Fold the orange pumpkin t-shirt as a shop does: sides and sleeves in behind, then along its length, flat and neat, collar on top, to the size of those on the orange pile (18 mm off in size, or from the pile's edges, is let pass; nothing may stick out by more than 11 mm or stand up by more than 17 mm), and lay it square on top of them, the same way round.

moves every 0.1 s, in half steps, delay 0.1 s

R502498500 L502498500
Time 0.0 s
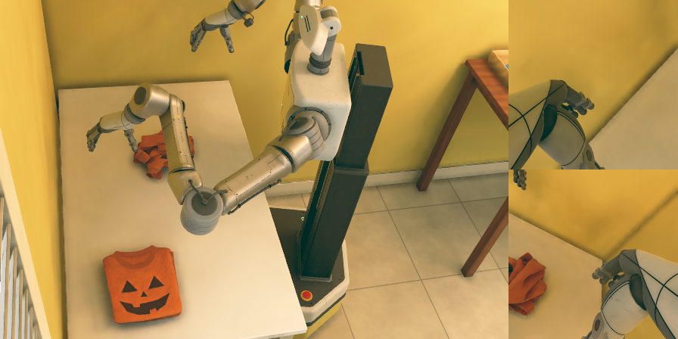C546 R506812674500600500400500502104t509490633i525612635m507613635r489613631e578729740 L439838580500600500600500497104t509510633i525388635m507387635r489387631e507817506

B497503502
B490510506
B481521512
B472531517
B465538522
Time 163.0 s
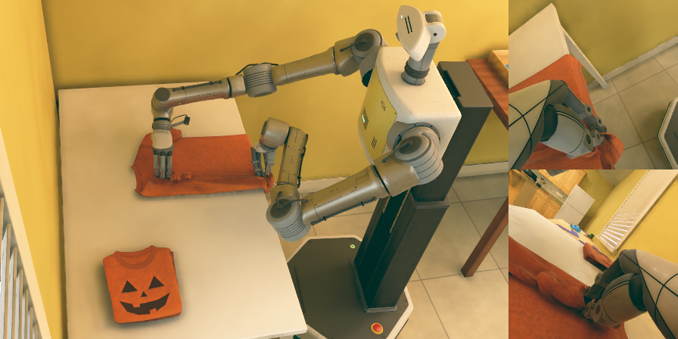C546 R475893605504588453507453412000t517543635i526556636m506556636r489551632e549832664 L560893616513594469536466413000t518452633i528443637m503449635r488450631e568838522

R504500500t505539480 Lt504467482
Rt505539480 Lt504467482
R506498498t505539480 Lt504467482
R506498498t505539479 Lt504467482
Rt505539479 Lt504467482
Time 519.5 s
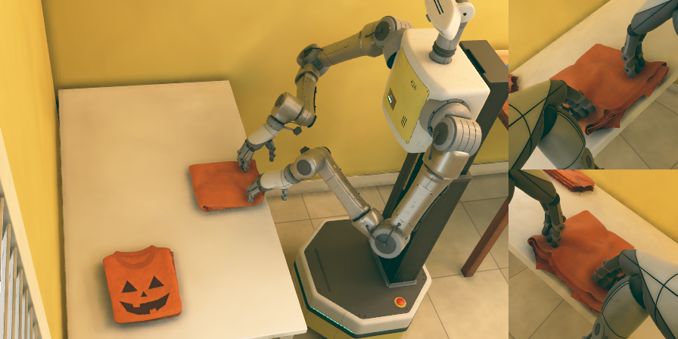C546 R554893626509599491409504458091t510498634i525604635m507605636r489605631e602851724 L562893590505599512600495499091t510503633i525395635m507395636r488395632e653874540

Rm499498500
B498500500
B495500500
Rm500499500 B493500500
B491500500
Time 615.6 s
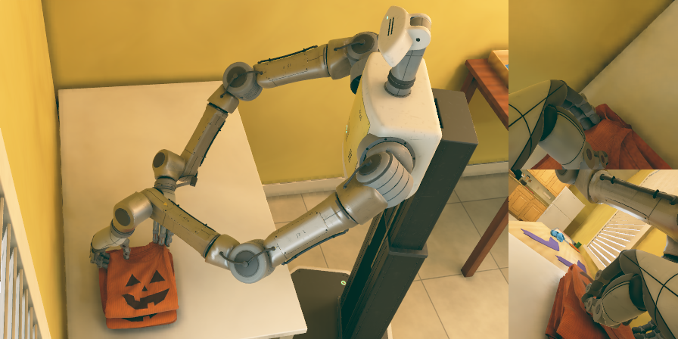C546 R482878526495583444507444417000t519553630i526559635m506559634r489554632e532804626 L449880510526597502596474506041t514478634i525420635m506420635r489420632e542825476

Rt502524486
Rt502524486 Lt500498500m500501500r500502500
Rt502524486 L500498500t501494500i500504500m500504500r500505500
Rt502524486 L500500500t501494500m500505500r500506500
Rt502524486 L498500500t501494500i500504500m500505500r500506500
Rt502524486 L498500500t501495500i500504500m500505500r500506500
Rt502524486 L498500500t501495500i500504500m500505500r500506500
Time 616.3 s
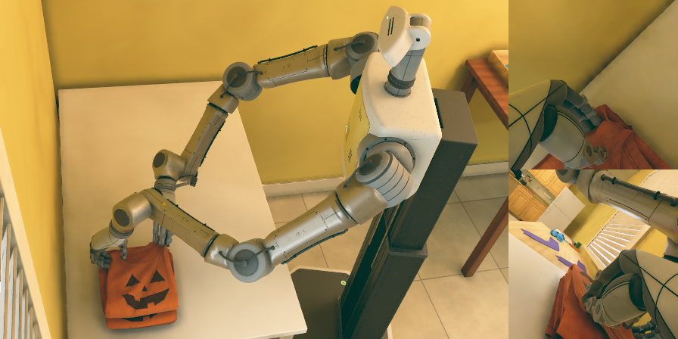C546 R482878526495583444507444417000t519553630i526559635m506559634r489554632e532804626 L448881510526597502596474506030t515471634i525425635m506426635r489427632e542825477

Rt502524486 L498500500t501496500i500504500m500505500r500506500
Rt502524486 L498500500t501495500i500504500m500505500r500506500
Rt502524486 L498500500498498502500t501496500i500504500m500505500r500506500
Rt502524486 Lt501495500i500504500m500505500r500506500
Rt502524486 L500500500500500500500t501495500i500504500m500505500r500506500
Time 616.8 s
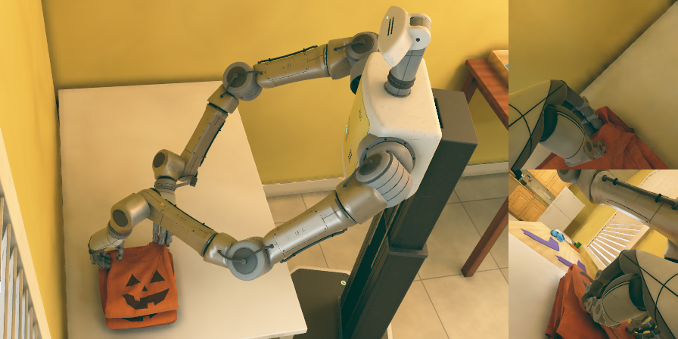C546 R482878526495583444507444417000t519553630i526559635m506559634r489554632e532804626 L446881510525597501596475507015t516464634i525431635m506434635r489436632e541824477

Rt502524486 L498500500t501495500i500504500m500505500r500506500
Rt502524486 L496498501t501496500i500504500m500505500r500506500
Rt502524486 L498498500t501495500i500505500m500505500r500506499
Rt502524486 L498500500t501495500i500505500m500505500r500506499
Rt502524486 L498500500t501495500i500505500m500505500
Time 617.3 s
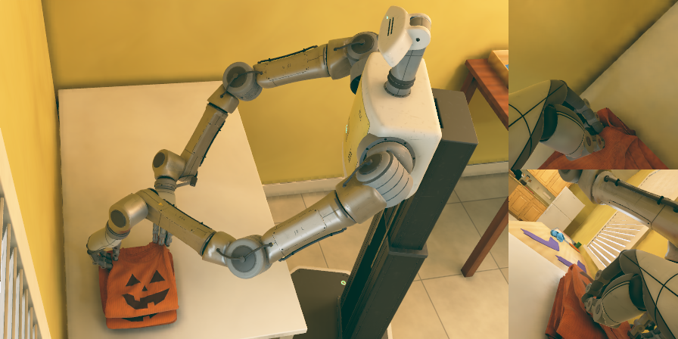C546 R482878526495583444507444417000t519553630i526559635m506559634r489554632e532804626 L445882510526597501596474506002t517457635i525438635m506441636r489446631e540824478

Rt502524486 Lt501495500i500505500m500506500
Rt502524486 L500498500t501494500i500506500m500506500
Rt502524486 Li500506500m500506499
Rt502524486 Lt501496499i500507499
Rt502524486 Lt502483495i498508497m499508496
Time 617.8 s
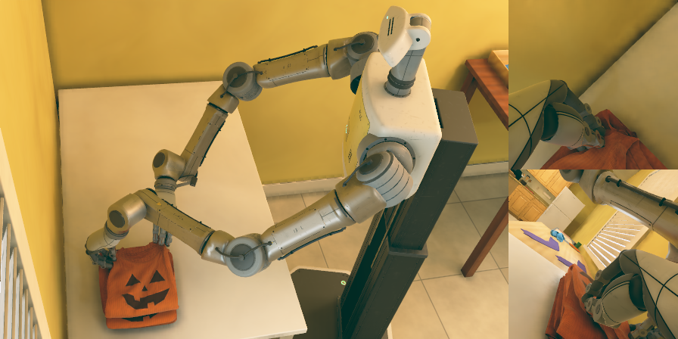C546 R482878526495583444507444417000t519553630i526559635m506559634r489554632e532804626 L445882510526597501596474506000t517456636i525444636m507445638r489449631e539823479

Rt502524486 Lt504468487i496514493m499511493
Rt502524486 Lt506456478i495518490m499515491
Rt502524486 Lt506456478i495519490
Rt502524486 Lt506457478
Rt502524486 Lt505459479
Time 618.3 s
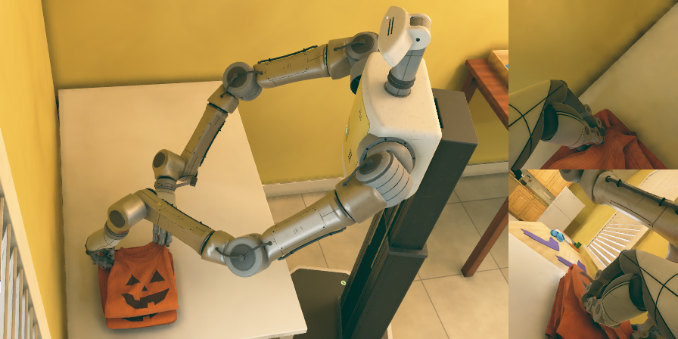C546 R482878526495583444507444417000t519553630i526559635m506559634r489554632e532804626 L445882510526597501596474506000t518451635i526445636m504449635r489449631e540823479

Rt502524486 Lt505461479
Rt502524486 Lt505462479
Rt502524486 Lt505462479
Rt502524486 Lt505462479
Rt502524486 Lt505462479
Rt502524486 Lt505462479
Rt502524486 Lt505462479
Rt502524486 Lt505462479
Rt502524486 Lt505462479
Rt502524486 Lt505462479
Rt502524486 Lt505462479
Rt502524486 Lt505462479
Rt502524486 Lt505462479
Rt502524486 Lt505462479
Rt502524486 Lt505462479
Rt502524486 Lt505462479
Rt502524486 Lt505462479
Rt502524486 Lt505462479
Rt502524486 Lt505462479
Rt502524486 Lt505462479
Rt502524486 Lt505462479
Rt502524486 Lt505462479
Rt502524486 Lt505462479
Rt502524486 Lt505462479
Rt502524486 Lt505462479
Rt502524486 Lt505462479
Rt502524486 Lt505462479
Rt502524486 Lt505462479
Rt502524486 Lt505462479
Rt502524486 Lt505462479
Rt502524486 Lt505462479
Rt502524486 Lt505462479
Rt502524486 Lt505462479
Rt502524486 Lt505462479
Rt502524486 Lt505462479
Rt502524486 Lt505462479
Rt502524486 Lt505462479
Rt502524486 Lt505462479
Rt502524486 Lt505462479
Rt502524486 Lt505462479
Rt502524486 Lt505462479
Rt502524486 Lt505462479
Rt502524486 Lt505462479
Rt502524486 Lt505462479
Rt502524486 Lt505462479
Rt502524486 Lt505462479
Rt502524486 L502494502t505462479
R502498502t502524486 L502490502t505462479
R500498502t502524486 L500486502t505462479
R498498502t502524486 L500486502t505462479
R498498502t502524486 L499486504t505462479
